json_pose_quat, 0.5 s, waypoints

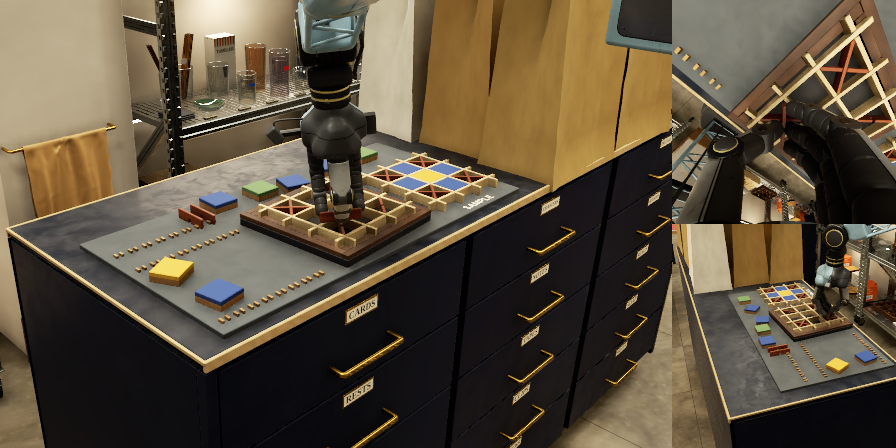R 597 125 79, -2 -13 -99, 72 -69 7, 0, tips 0 -12 175, 30 10 178, 0 10 178, -30 10 178. Base. Camera -117 997 574, 58 -70 -42, -76 -65 2
{"arm": {"position": [0.597, 0.125, 0.079], "rotation": [0.056, 0.918, 0.390, -0.036], "gripper": 0.000, "thumb": [0.000, -0.012, 0.175], "index": [0.030, 0.010, 0.178], "middle": [0.000, 0.010, 0.178], "ring": [-0.030, 0.010, 0.178]}, "base": [0.000, 0.000, 0.000]}

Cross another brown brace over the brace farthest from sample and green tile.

{"arm": {"position": [0.594, 0.123, 0.075], "rotation": [0.050, 0.918, 0.391, -0.048], "thumb": [0.000, 0.008, 0.165], "index": [0.030, -0.002, 0.172], "middle": [0.000, -0.001, 0.173], "ring": [-0.030, -0.003, 0.173]}}
